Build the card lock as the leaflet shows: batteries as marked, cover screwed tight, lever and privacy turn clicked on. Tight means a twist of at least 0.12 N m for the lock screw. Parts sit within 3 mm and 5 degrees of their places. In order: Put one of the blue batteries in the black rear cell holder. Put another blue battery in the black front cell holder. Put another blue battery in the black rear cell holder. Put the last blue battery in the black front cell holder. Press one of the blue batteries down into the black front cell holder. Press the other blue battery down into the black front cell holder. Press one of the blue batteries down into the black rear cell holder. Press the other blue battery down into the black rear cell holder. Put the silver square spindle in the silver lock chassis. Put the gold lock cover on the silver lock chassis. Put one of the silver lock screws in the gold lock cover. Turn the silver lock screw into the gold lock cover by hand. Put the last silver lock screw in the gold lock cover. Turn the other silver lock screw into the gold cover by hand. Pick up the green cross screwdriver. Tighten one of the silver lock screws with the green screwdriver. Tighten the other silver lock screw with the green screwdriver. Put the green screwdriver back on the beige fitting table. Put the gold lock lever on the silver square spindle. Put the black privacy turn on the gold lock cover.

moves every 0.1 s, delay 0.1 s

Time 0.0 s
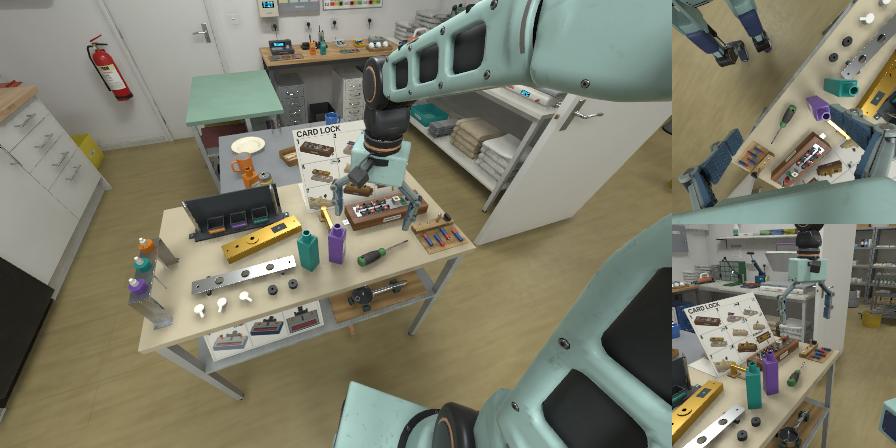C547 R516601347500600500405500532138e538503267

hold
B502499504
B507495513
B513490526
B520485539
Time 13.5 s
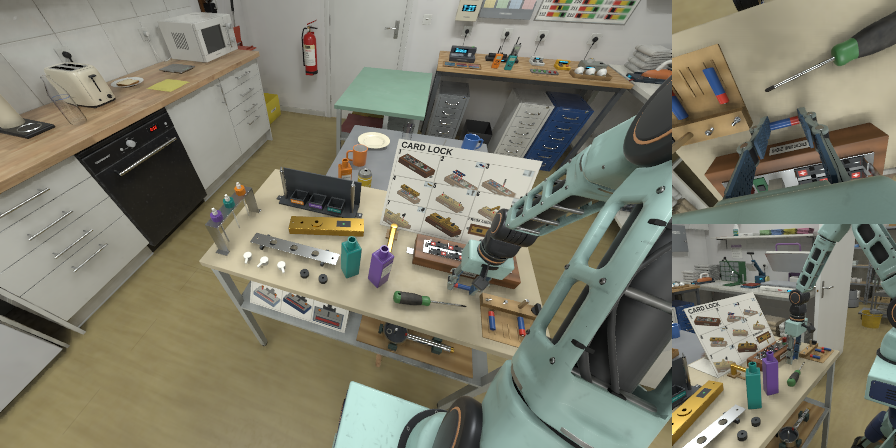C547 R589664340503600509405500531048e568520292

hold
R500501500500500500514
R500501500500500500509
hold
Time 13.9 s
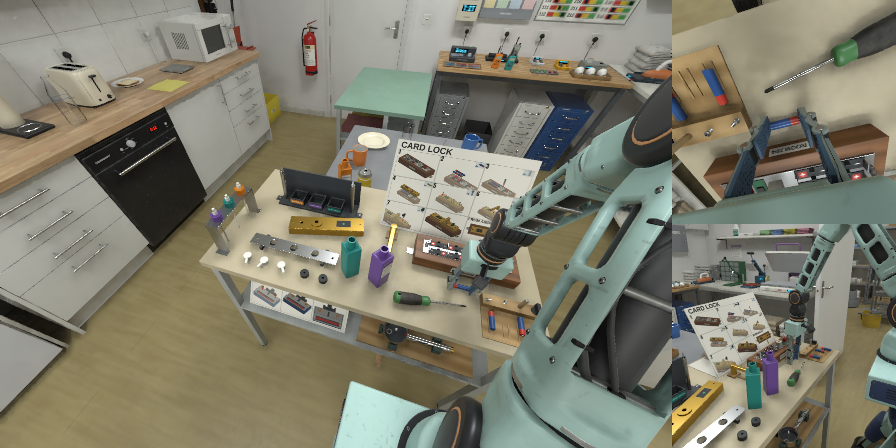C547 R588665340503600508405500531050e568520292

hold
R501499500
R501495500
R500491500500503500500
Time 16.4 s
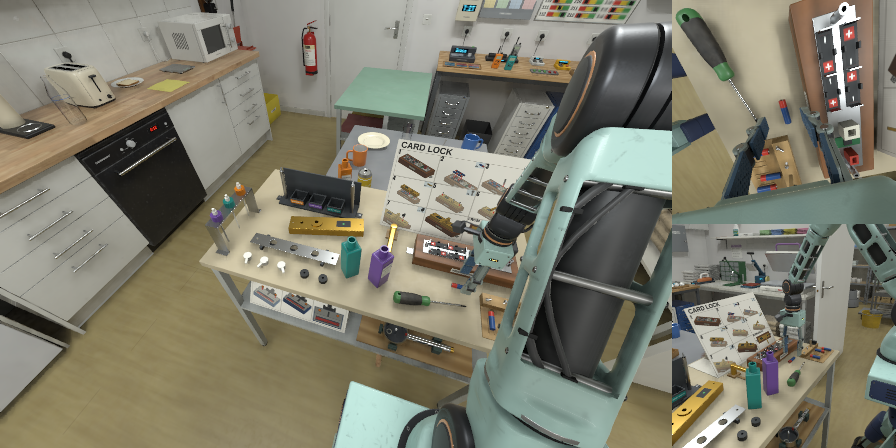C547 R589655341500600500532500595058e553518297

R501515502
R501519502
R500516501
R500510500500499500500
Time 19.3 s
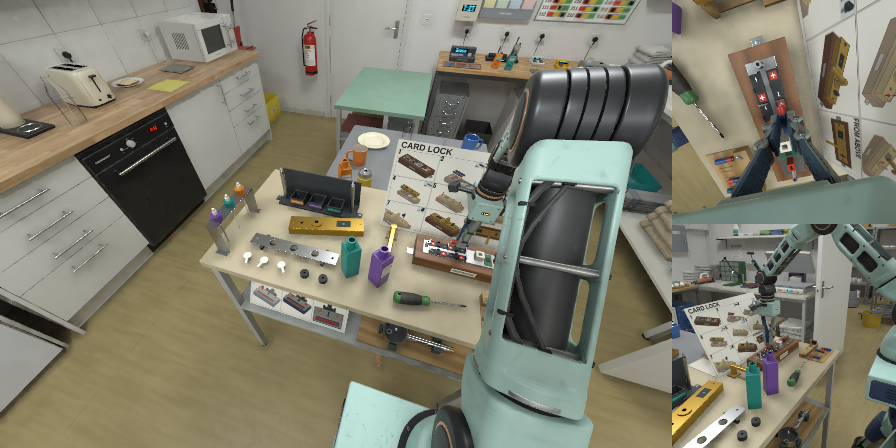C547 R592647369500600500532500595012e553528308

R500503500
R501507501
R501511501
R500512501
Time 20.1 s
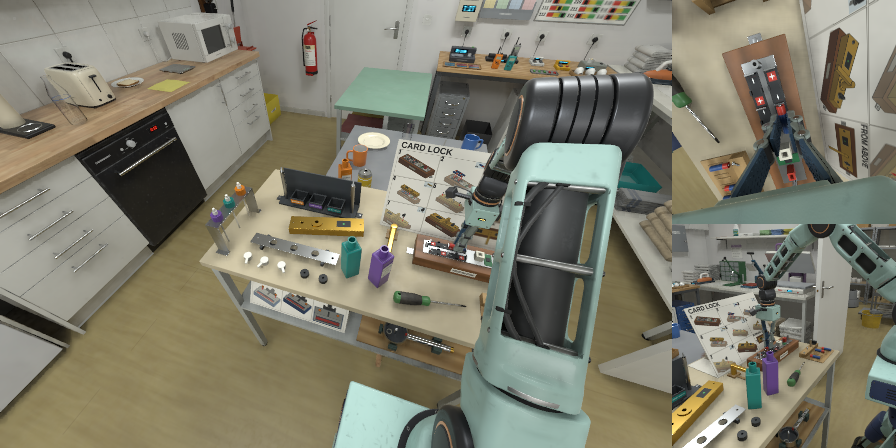C547 R592652370500600500532500595012e554530310

hold
R501504500500500500514
R501504500500500500506
hold
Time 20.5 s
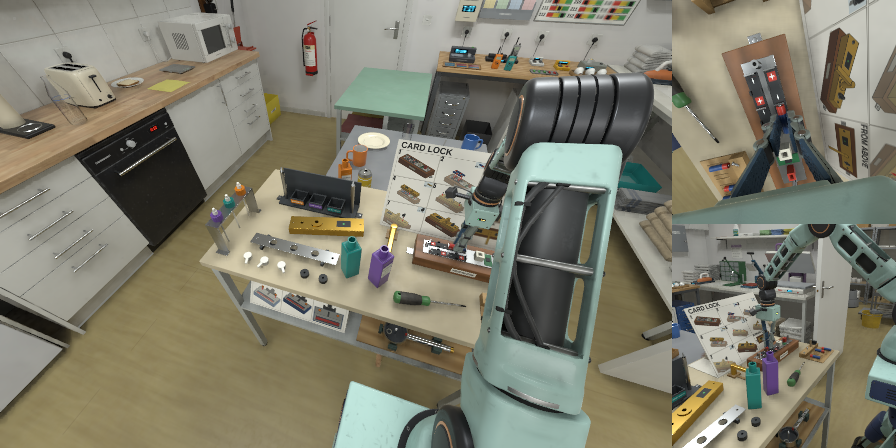C547 R592652370500600500532500595013e554530310

hold
R501501500
R501495499
R502487493500494500500
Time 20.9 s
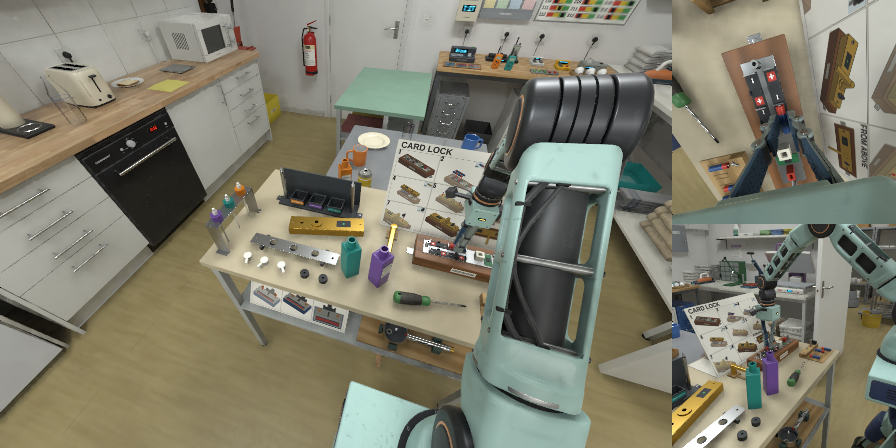C547 R592652369500600500532500595018e554530310

R503480482500485500500
R506482467500473500500
R508491453500461500500
R509497444500453500500
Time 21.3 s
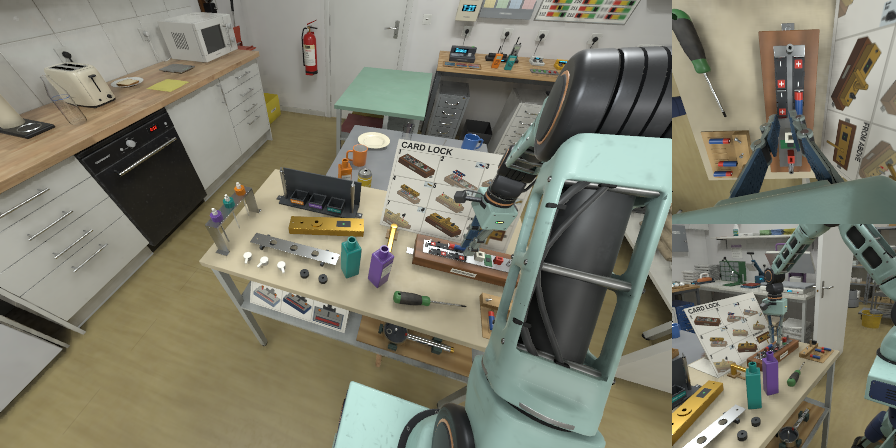C547 R594645359500600501501499600019e555523302

R509499442500450501500
R509500442499451501500
R510501443499451500500
R509507448500455500500
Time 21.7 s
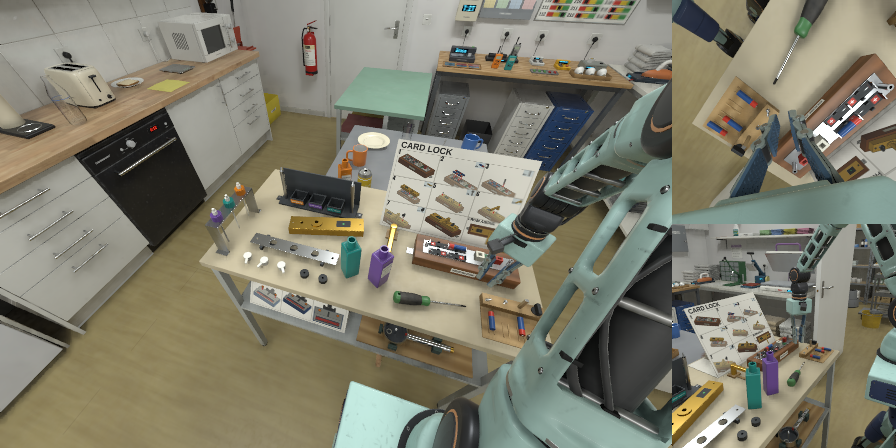C547 R598645333500600501433499574019e560513285

R507519458500464500500
R504526472499475500500
R501525486499487500500
R501517495499495500500
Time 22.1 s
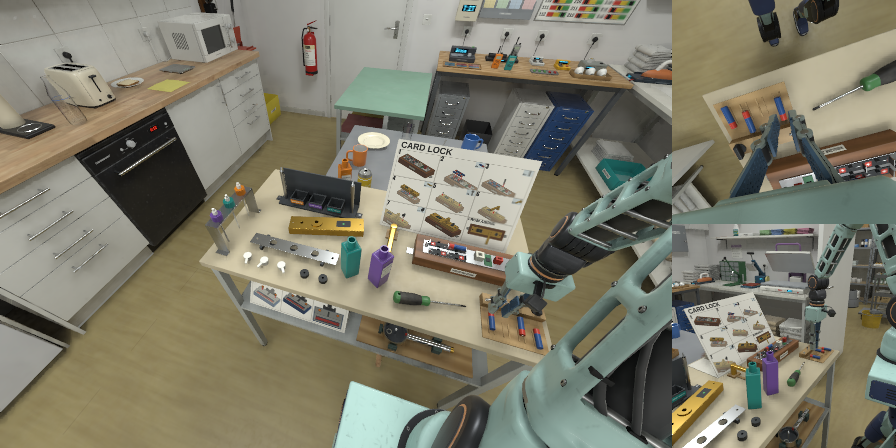C547 R600653317500600501406500534019e566511277

hold
hold
hold
hold
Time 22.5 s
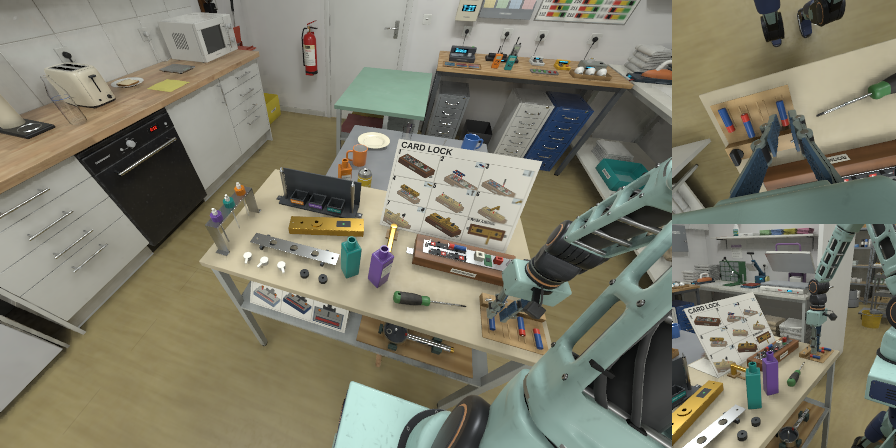C547 R601656316500600500405500532019e568513279

R500504500500501500505
R501509500
R501513500500500500500
R502515501
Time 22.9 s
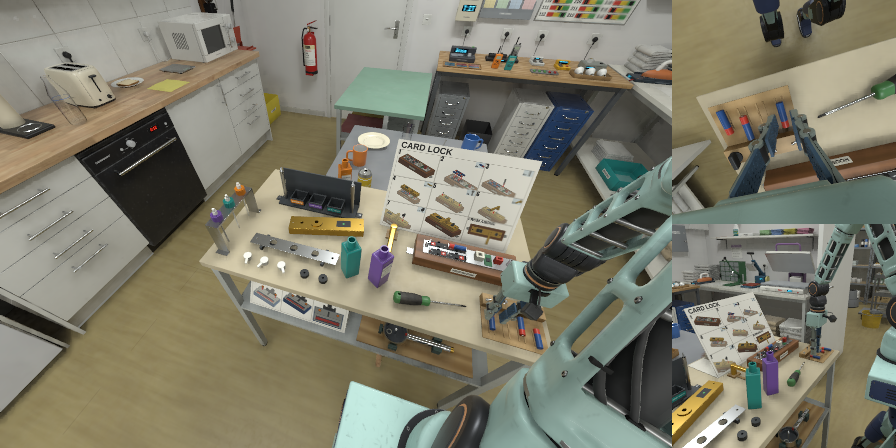C547 R601659316500600500406500533024e569514280

R501513500
R501508500
hold
R500501500
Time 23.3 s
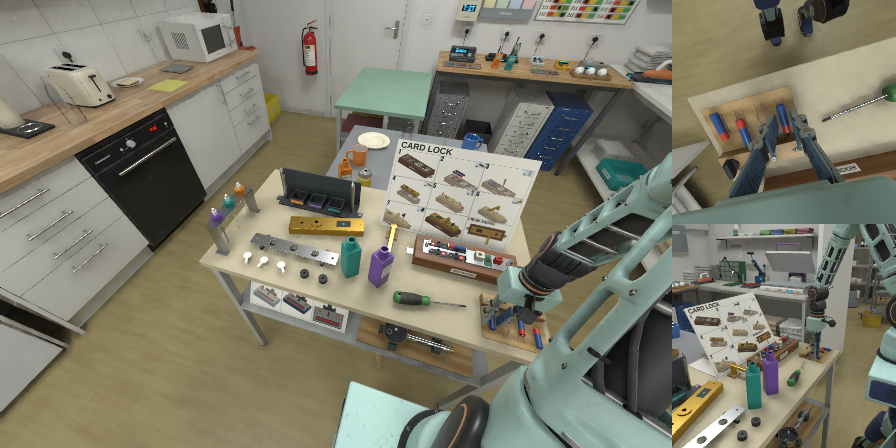C547 R601663316500600500405500533024e572517283

hold
hold
R500500500500500500476
hold
hold
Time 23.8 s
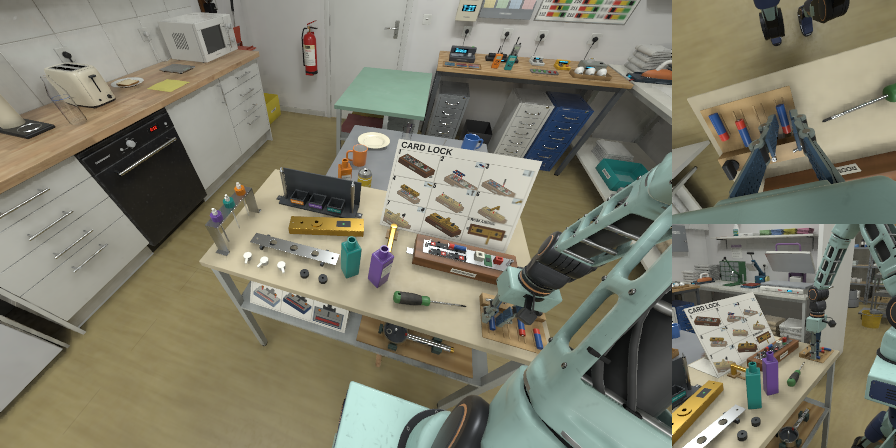C547 R601664316500600500405500533019e572517283

hold
hold
hold
R500499500
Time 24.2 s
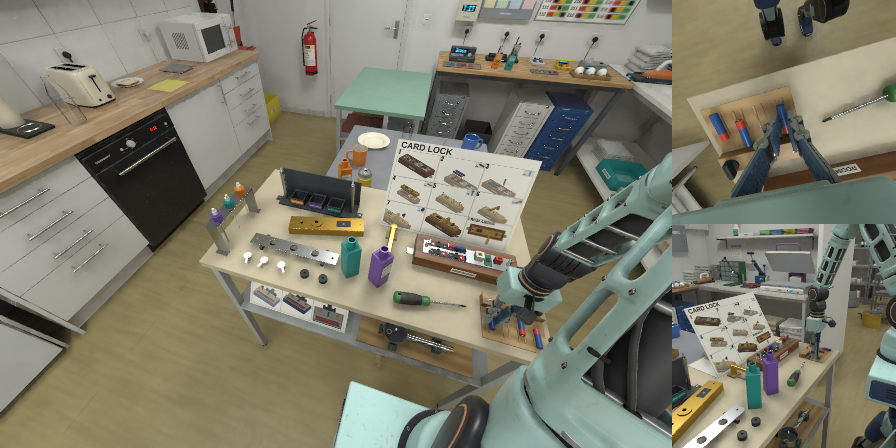C547 R601664316500600500405500533012e572517283

R500493501
R499485502500502500500
R498472507500507500500
R497461513499512500500
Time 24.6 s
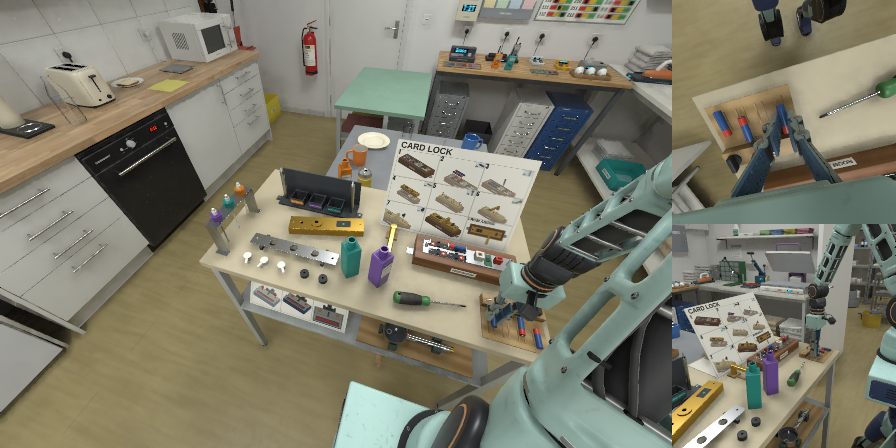C547 R601659317500600500406500535012e570516282

R494463522499521500500
R491472532500531500500
R490485541500540500500
R488496547499546500500
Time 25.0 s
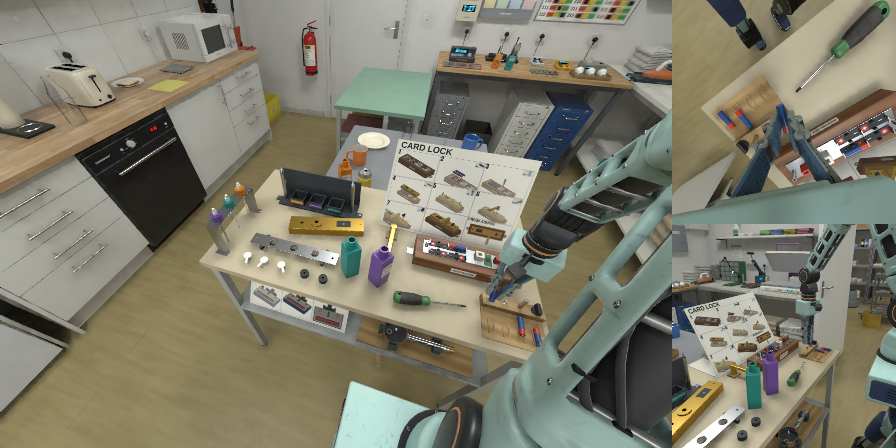C547 R598644329500600500427500568012e561511280

R487501550500548500500
R487501550500549499500
R488502547501547499500
R489504544501544499500
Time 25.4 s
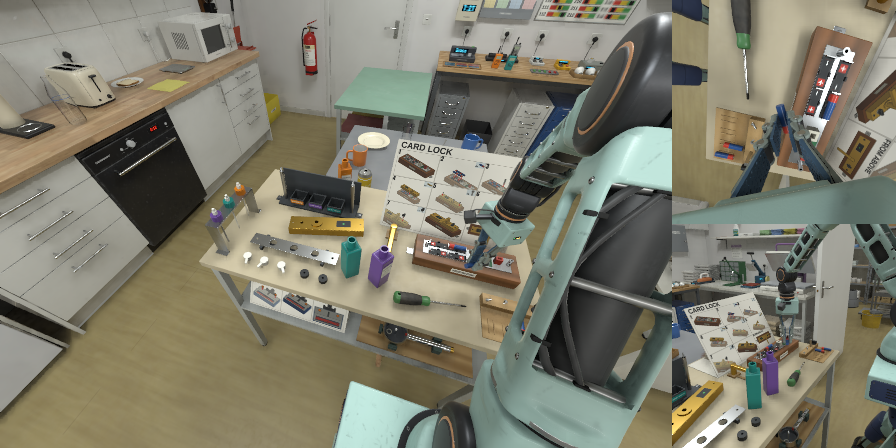C547 R593644350500600499491501600012e555517294

R492507531501531499500
R495508518501518500500
R498505507501508500500
hold
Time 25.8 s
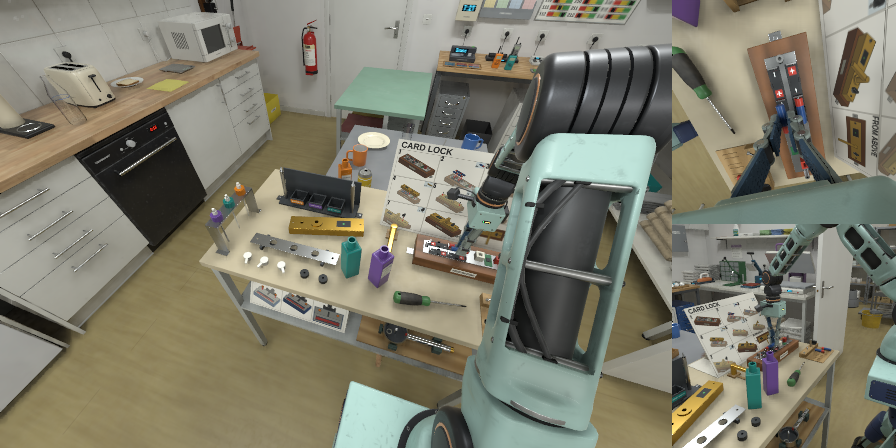C547 R590646362500600499530501595012e551524304

R500500500
hold
hold
R500503500
R500506499
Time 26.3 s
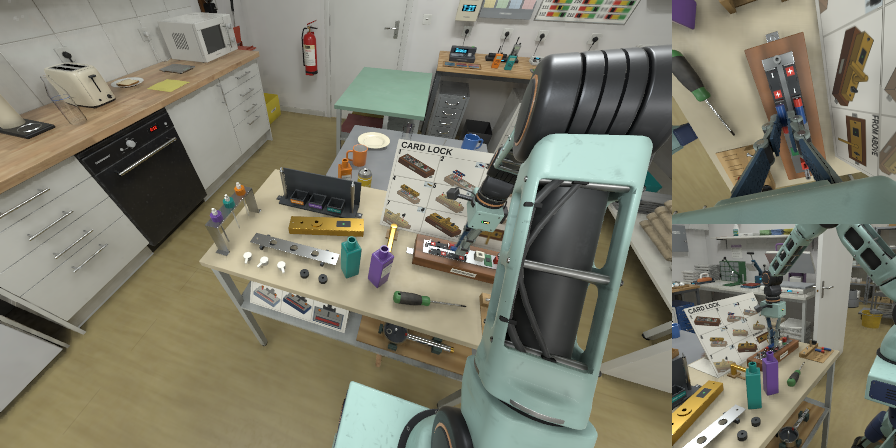C547 R590647362500600500532500595012e550524304

R500510499
R500511500501501501500
R501510500
R501506500500500500500
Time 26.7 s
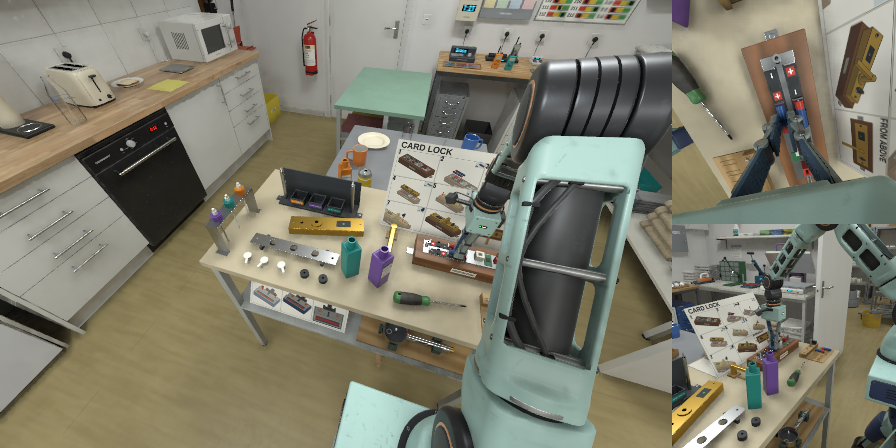C547 R590651362500600500532500595012e551526306

R500503500
hold
hold
R500503500500500500515
R500503500500500500506
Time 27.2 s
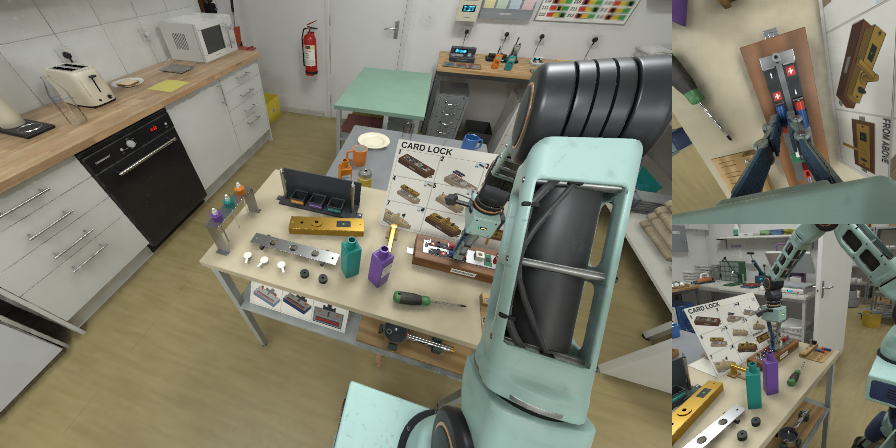C547 R590652362500600500532500595012e552526306

hold
hold
R500500500
R500495500
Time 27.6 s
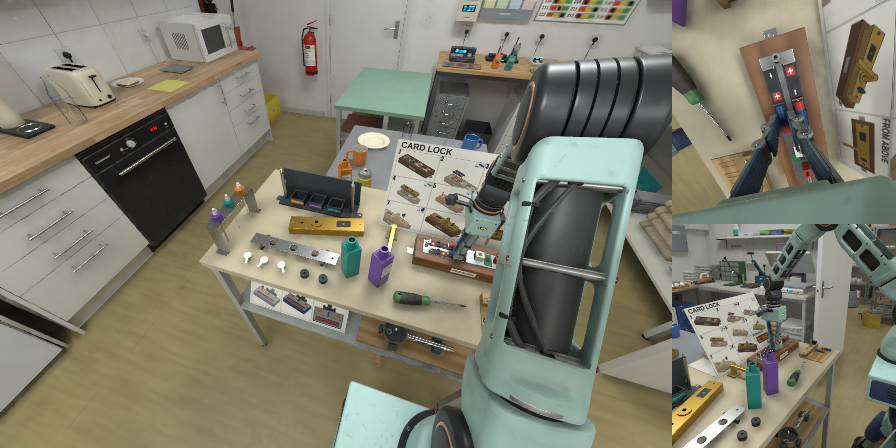C547 R590652362500600501533499595018e552526306

R503487496500496500500
R507480488500489500500
R514482476500480500500
R521490464500469500500
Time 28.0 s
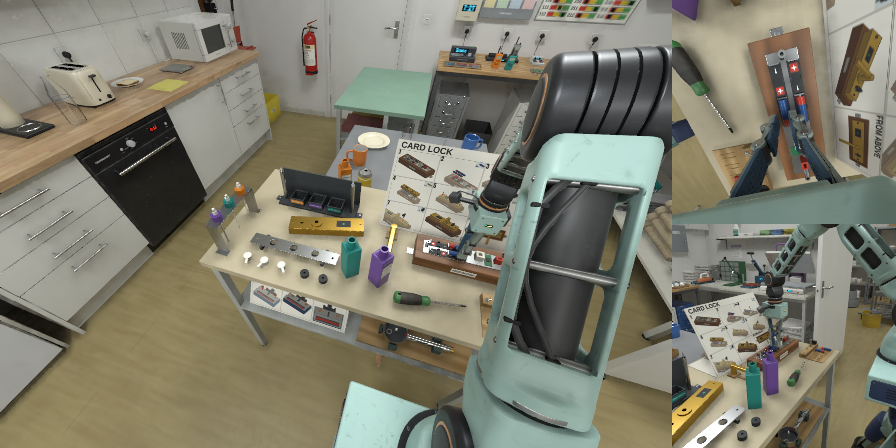C547 R591647360500600501525500597018e552523302

R525497457500462500500
R526499454500459500500
R526500455500459500500
R527500454499458500500
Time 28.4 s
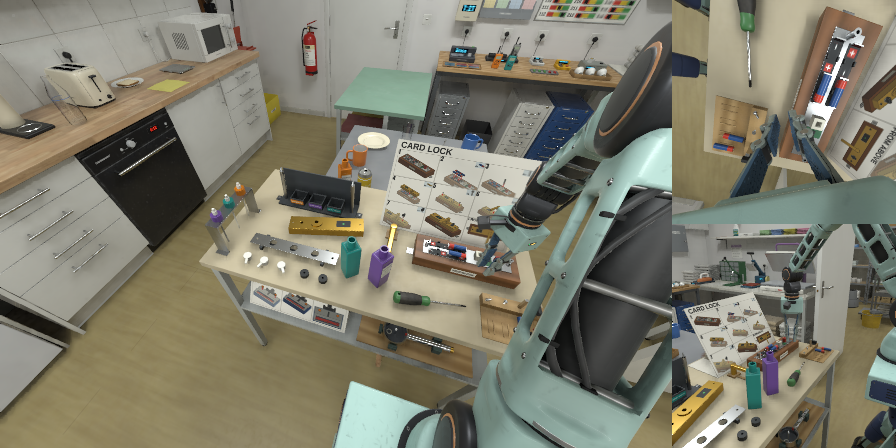C547 R601644342500600501472499596018e559516290

R526501455499459500500
R526502455500460500500
R523510460500464500500
R517522470499473500500
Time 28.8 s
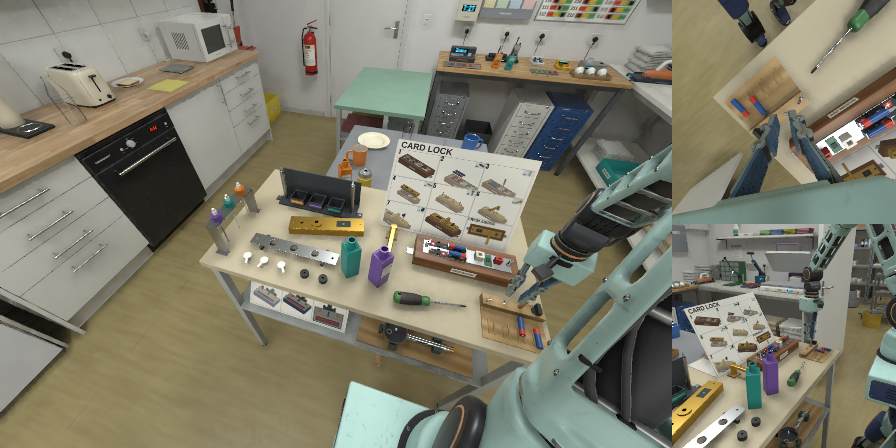C547 R613645321500600501421499561018e567513278

R511527481499482500500
R506524490499490500500
R502515496
hold
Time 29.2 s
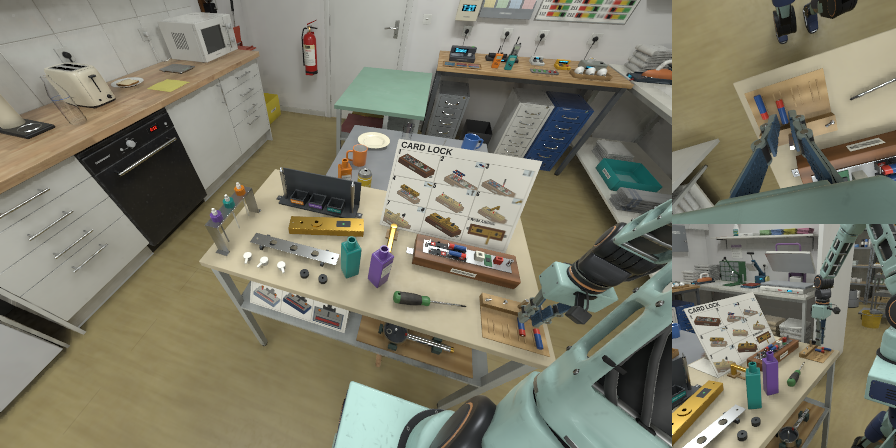C547 R618655312499600500406499535018e576516277

hold
hold
R500500500
R500501500500500500505
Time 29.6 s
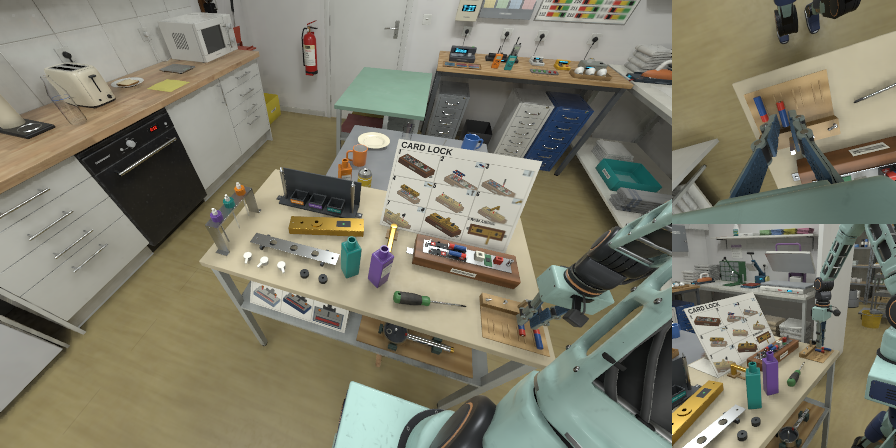C547 R618656312500600500406500535018e576517278

R500504500
R501508500
R502512500
R502514500
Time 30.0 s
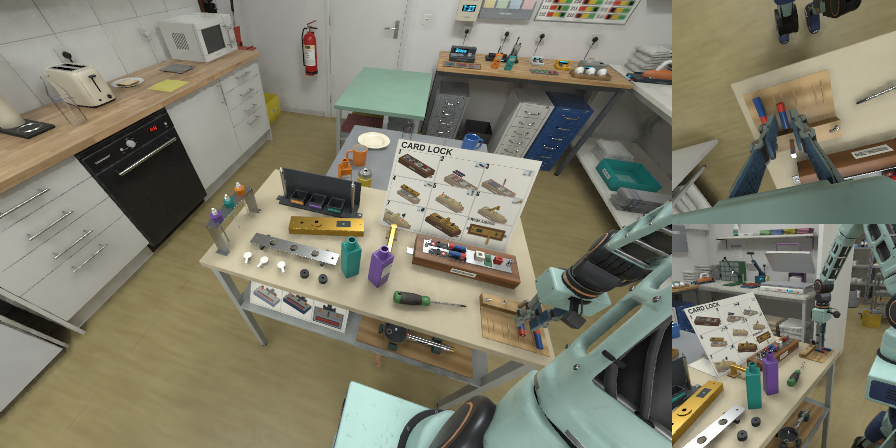C547 R618658311500600500406500535023e578518279

R500512500
R500508500
hold
R500501500
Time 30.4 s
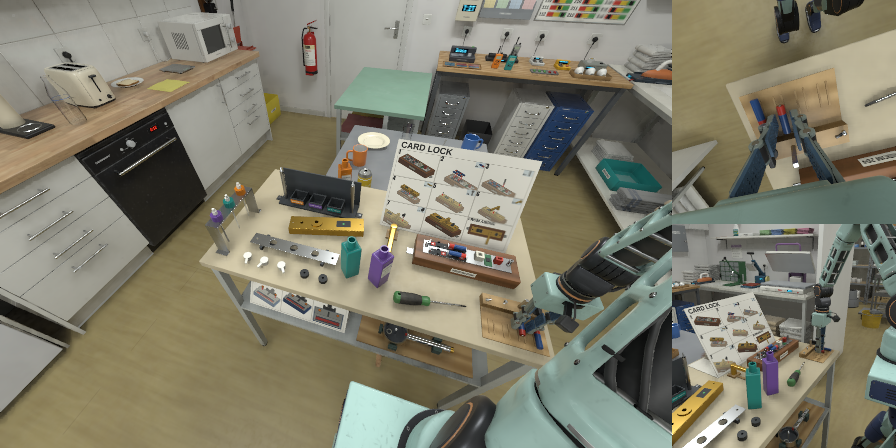C547 R619663311500600500406500535023e580521281

hold
hold
R500500500501500500476
hold
hold
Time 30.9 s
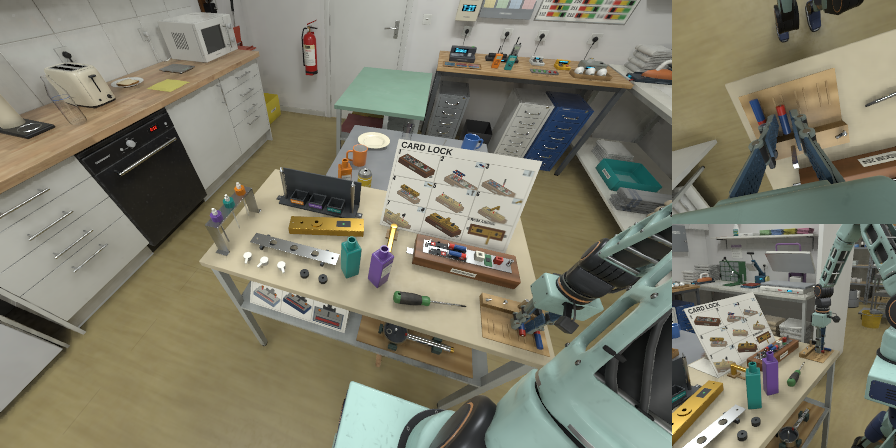C547 R619663311500600500406500535020e581521281

hold
hold
hold
R500496500
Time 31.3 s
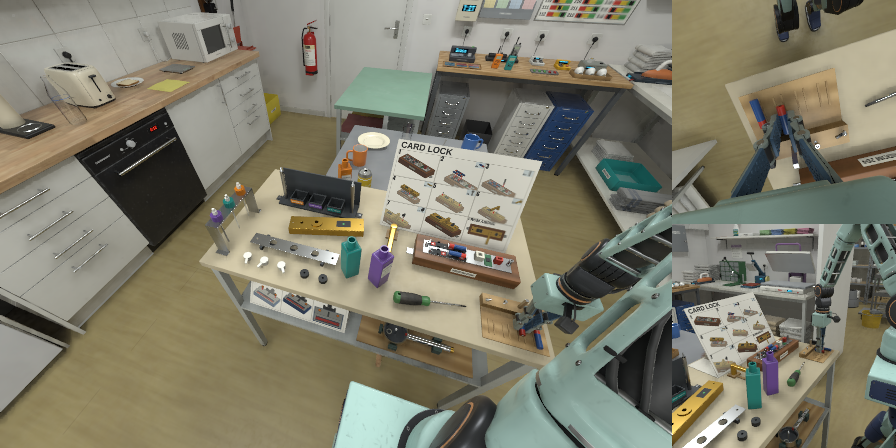C547 R619663311500600501406500535012e581521280

R500491501500501500500
R498480503500503500500
R495466507499505500500
R490461514499510500500
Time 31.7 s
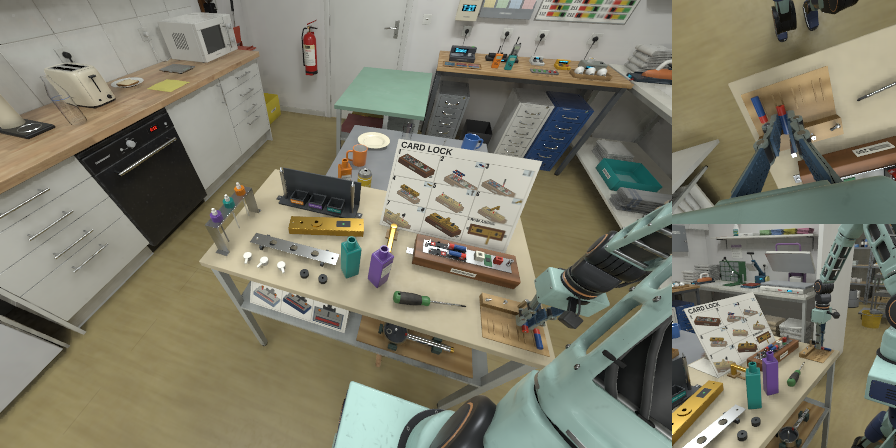C547 R618659312500600501407500537012e578518279

R485465523500516500500
R480477531500522500500
R474490539499529501500
R472498545500532501500
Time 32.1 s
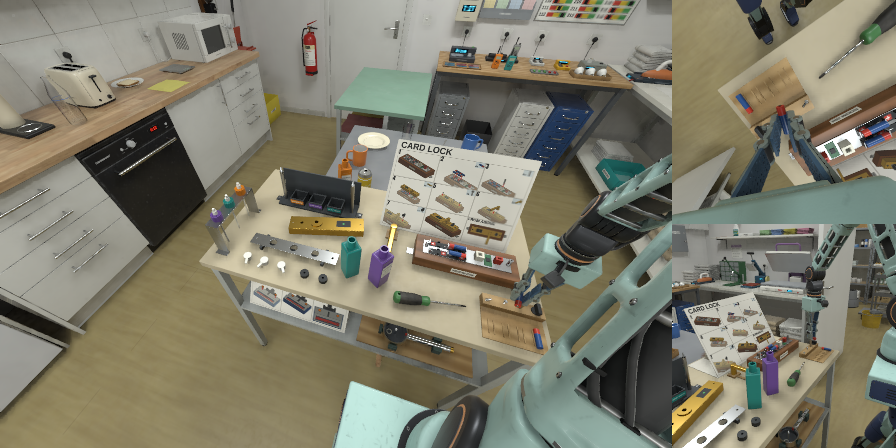C547 R611644324500600501422500562012e567512279

R471501547500533500500e486507523
R470501546500533500500
R470500545501533500500
R470500545501533500500
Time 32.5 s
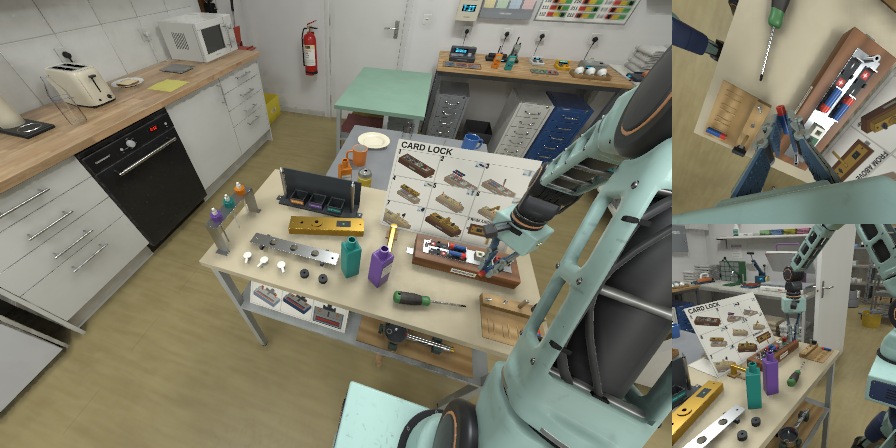C547 R598644345500600500461500592012e560516289

R471500546501534500500
R471501546500533500500
R472502544500531500500
R477504535501525499500
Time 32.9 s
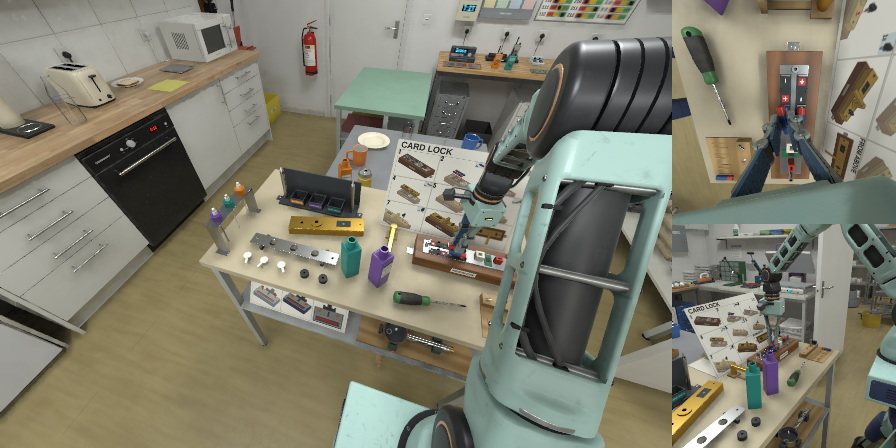C547 R587644363500600500505500600012e551522301

R485506522501517500500
R494506510501509500500
hold
R500500501
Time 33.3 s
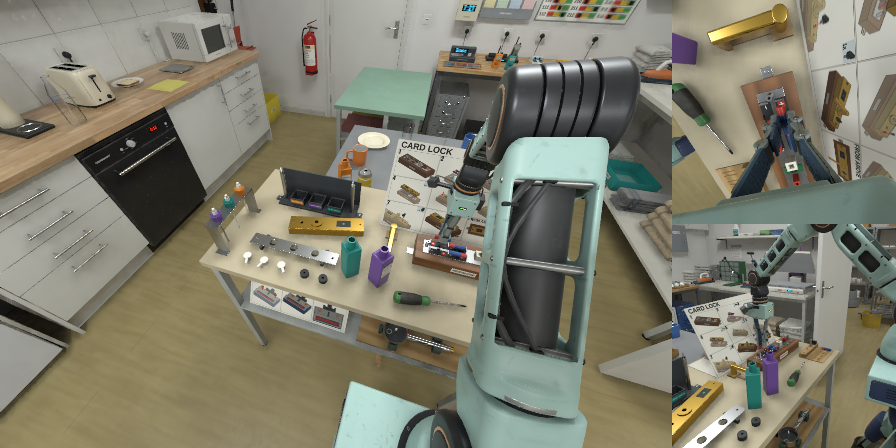C547 R579646374500600500533499595012e546527308

hold
R500500500
R500502500
R499505500
R499509500
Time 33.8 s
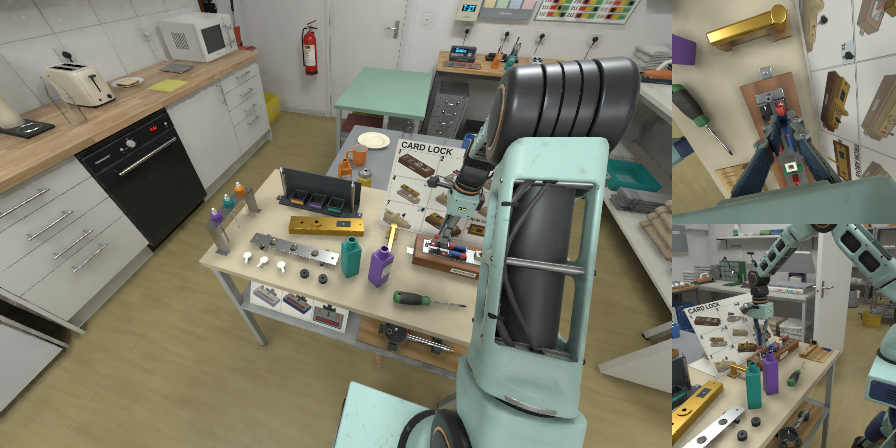C547 R580646374500600501532499595012e546527308

R499513500499500500500
R500513500
R500509501
R500505500
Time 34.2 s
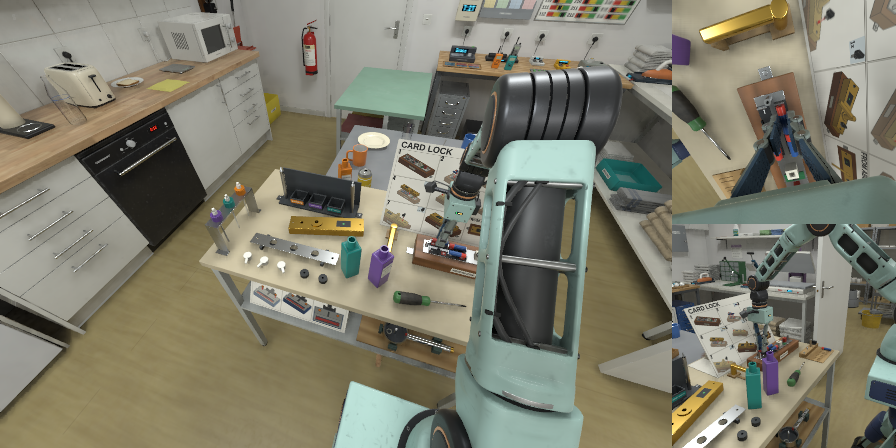C547 R579651374500600500532500595012e547530311

hold
hold
R500503500500500500515
R500503500500500500506
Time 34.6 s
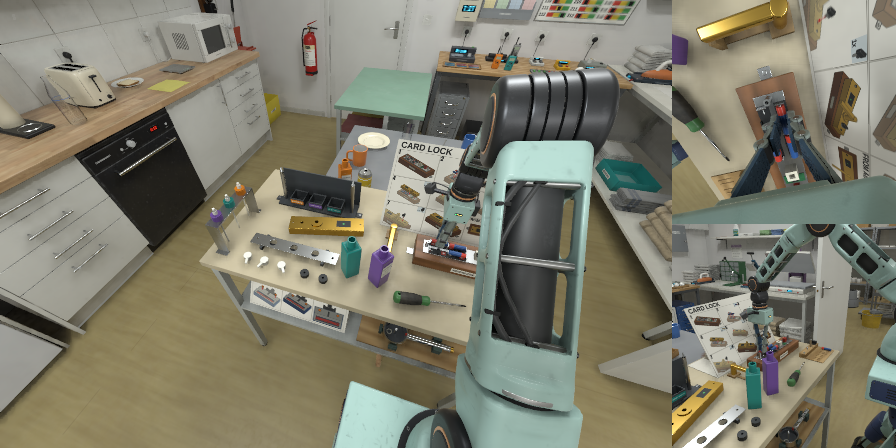C547 R579652374500600500533500595012e547530311

hold
hold
hold
hold
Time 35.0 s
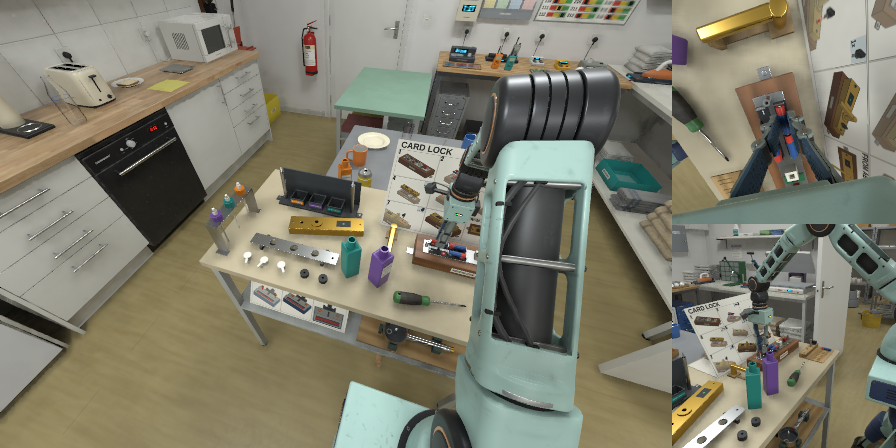C547 R579652374500600500532500595018e547530311

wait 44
R500500500
R500495500
R503488496500497500500
R508480488500492500500
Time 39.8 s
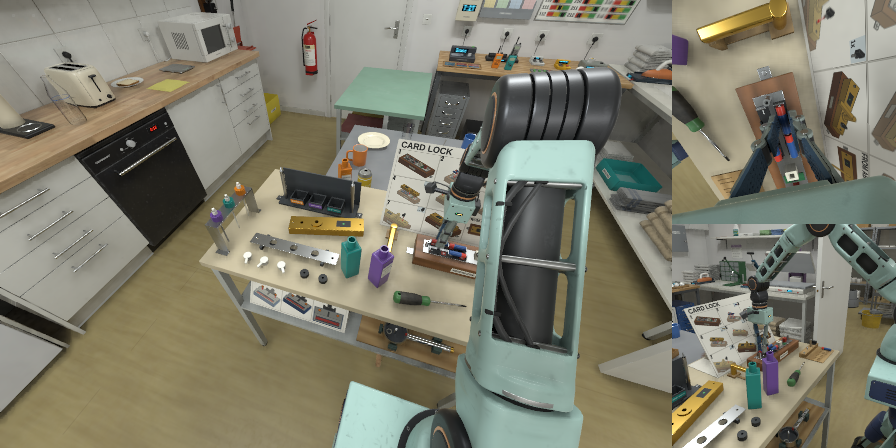C547 R579651374500600500533500595018e547529311

R516481477500485501500
R524490465500477501500
R529497457500472500500
R529499455499471500500
